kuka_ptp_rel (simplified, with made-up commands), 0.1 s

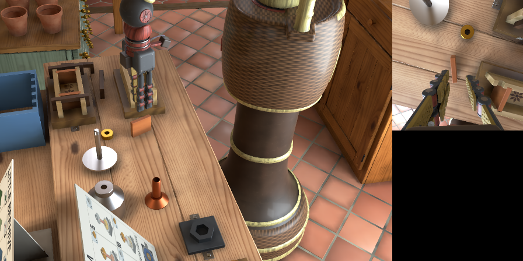R joints -46 24 38 89 0 29 6, 410 401 119, 0 0 -100, 65 -76 0, 32. Torso joints 383. Base. Camera 181 1433 941, 5 -75 -66, -99 -11 5

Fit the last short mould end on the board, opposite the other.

; hold
